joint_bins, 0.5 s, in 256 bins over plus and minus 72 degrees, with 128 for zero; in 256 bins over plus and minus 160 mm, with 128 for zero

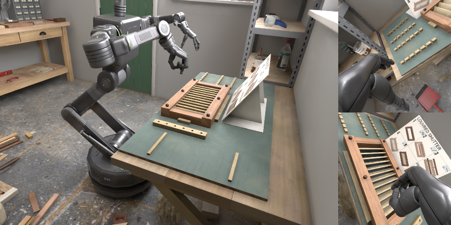R joints 95 68 -76 129 -102 70 -144, 418 -202 985, 0 0 -100, 88 47 0, 0, tips 20 42 98, 16 65 128, 6 43 89, -10 38 75, -22 37 63. L joints 106 101 -88 124 87 -65 14, 372 416 973, 0 -1 -100, -98 19 0, 96, tips 15 13 123, 21 -105 124, 4 -106 125, -12 -106 122, -28 -104 102. Torso joints 239. Base. Camera 622 -1276 1333, -19 86 -47, 97 24 5

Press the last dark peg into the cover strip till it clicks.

128 128 128 128 128 128 128 255 126 98 134 131 146 125 127 169 144 127 177 152 123 178 151 128 128 128 128 128 128 128 255 128 128 128 128 128 128 128 128 128 128 128 128 128 128 128 128 128 128 128
